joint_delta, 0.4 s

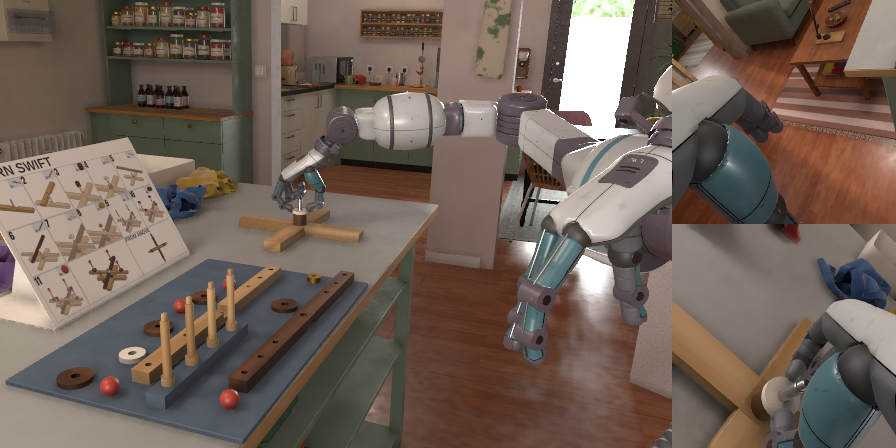R joints 102 116 -73 90 91 -53 13, 414 -924 907, -8 0 -100, 81 -58 -6, 18, tips 24 32 134, 25 84 136, 8 56 78. L joints 145 54 -75 132 82 -97 77, 585 138 1089, 0 0 -100, -100 0 0, 119, tips 21 14 152, 30 -130 154, 6 -130 154. Torso joints 274. Base. Camera 1025 494 1331, -43 -86 -28, -90 44 3

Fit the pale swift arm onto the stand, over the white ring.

R488498542524485470534508t500495500i499506500m500499506 L500500500500500500500500
